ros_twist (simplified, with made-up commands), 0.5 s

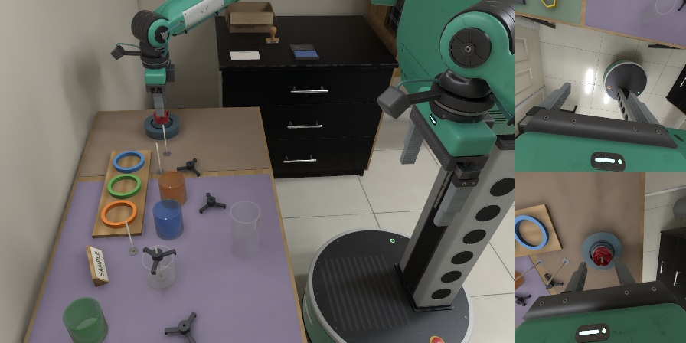R 733 -182 935, 1 0 -100, 0 -100 0, 52. L 315 397 1167, 0 0 -100, 0 -100 0, 110. Camera 601 789 1549, -10 -74 -66, -99 10 4

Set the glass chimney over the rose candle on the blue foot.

right_twist: {linear: {x: -0.075, y: 0.165, z: 0.117}, angular: {x: 0.00, y: 0.01, z: -0.01}}
right_gripper: {position: 0.065}
left_twist: {linear: {x: 0.000, y: 0.000, z: 0.000}, angular: {x: 0.00, y: 0.00, z: 0.00}}
left_gripper: {position: 0.110}
